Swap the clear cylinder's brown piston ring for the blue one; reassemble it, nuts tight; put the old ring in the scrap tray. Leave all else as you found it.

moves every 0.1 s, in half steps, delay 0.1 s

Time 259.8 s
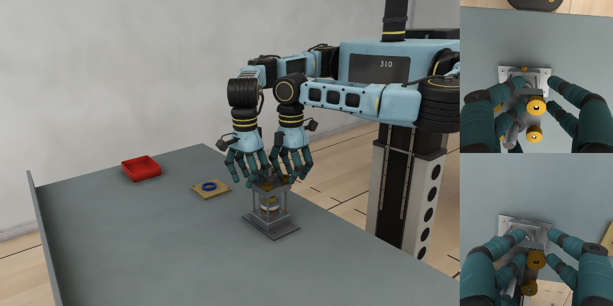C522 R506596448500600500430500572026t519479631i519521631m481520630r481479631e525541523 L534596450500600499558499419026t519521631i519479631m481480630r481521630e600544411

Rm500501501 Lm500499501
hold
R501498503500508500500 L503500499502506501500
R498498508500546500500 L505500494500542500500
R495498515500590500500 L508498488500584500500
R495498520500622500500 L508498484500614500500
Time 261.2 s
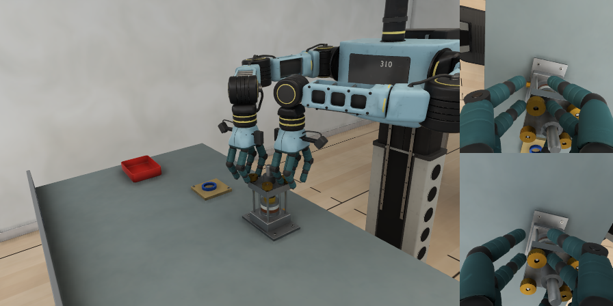C522 R507595455500600500576500565026t519479631i519521631m481522631r481478631e520542531 L533596443500600500423500437026t519521631i519479631m481479631r481521631e602544410

R496498498501460498500t500501500i500498500m500499500r500502500 L507498503500464500500m500505500
R489498490500392500500t500503499i500495498m500494498r500506498 L515498510500400500500t500499499i500502499m500505498r500496498
R487500485500360500500t500501500i500498500m500496499r500503499 L517500515499370502500t500497498i500506497m500510496r500491496
R489500481500350500500i500499500m500495499 L516500519500360500500t500499500i500501500m500504499r500497499e500500500
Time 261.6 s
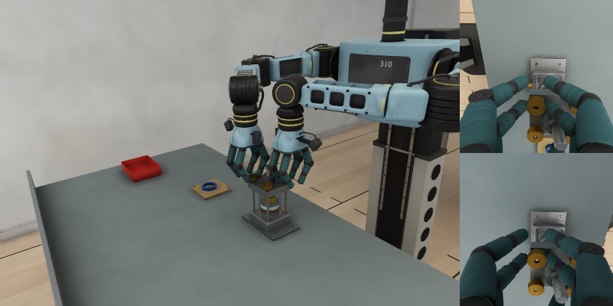C522 R507595455500600500577500564018t519483631i519517631m481520631r481482632e520542531 L533595443500600500422500438017t519516631i519483631m481481632r481518632e602544410

R494498480500348500500m500495499r500503499 L512498521500358500500t500500501m500504499r500497500e496494503
R500498478499346502500m500494499r500504499 L507498523500358500500m500505499r500497500e492498507
R504498478499346502500m500493499r500505499 L502498523500356500500m500506499r500496500
R508498479499346502500m500493499 L498498523500356500500m500507499r500495499
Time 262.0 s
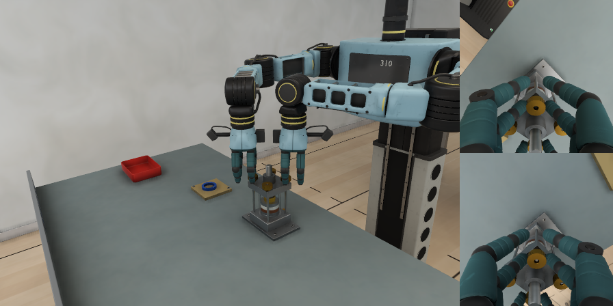C522 R505595451501600500502500600016t519484631i519516631m481519631r481482632e523541526 L535595446500600500489500401015t519516631i519485631m481481632r481518632e602543410

R511498481499362502500t500495500i500505500m500498499r500500499 L495500520500370500500t500505500i500495500m500501499r500500499
R505500494498442499500m500499499 L498500508500446500500r500501499
R499500506498536499500r500500498 L504500495500534500500
R494500517500606500500m500499499r500500499 L507498486502600501500m500501499r500501499
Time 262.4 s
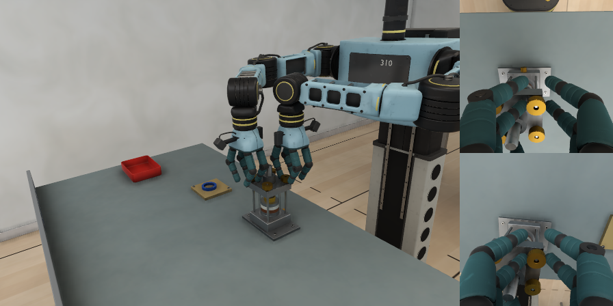C522 R506595448500600500435500576022t519481631i519519631m481519632r481481631e525541523 L534595449500600499554499416021t519519631i519481631m481481631r481519631e600544411

R496498522500638500500m500500499r500500499 L507498481500630500500m500500499
R500498524500650500500 L503498479500638500500r500501500
R505498527500652500500m500500499 L501498479500642500500r500501500
R509498527500654500500r500499500 L496498480500642500500
